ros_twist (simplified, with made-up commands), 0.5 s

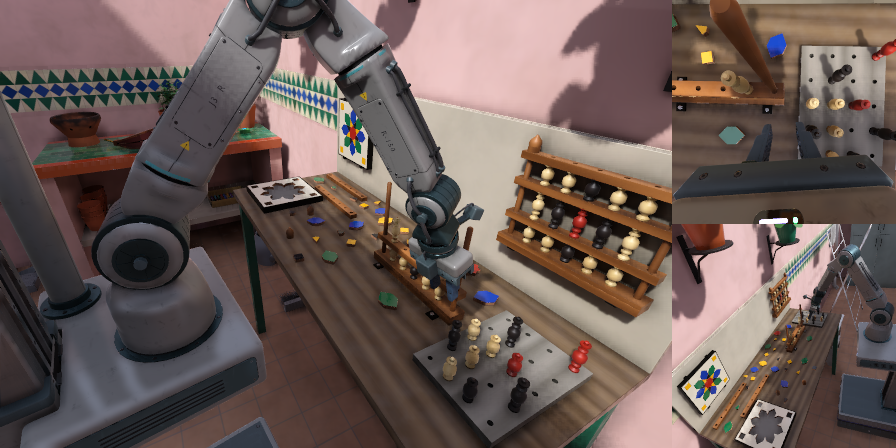R 530 -182 127, 34 0 -94, 0 -100 0, 33. Base. Camera 48 -505 564, 50 73 -48, 83 -56 1

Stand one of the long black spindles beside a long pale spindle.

twist: {linear: {x: -0.028, y: -0.095, z: -0.025}, angular: {x: 0.00, y: 0.00, z: -0.19}}
gripper: {position: 0.036}
cmd_vel: {linear: {x: 0.000, y: 0.000}, angular: {z: 0.000}}
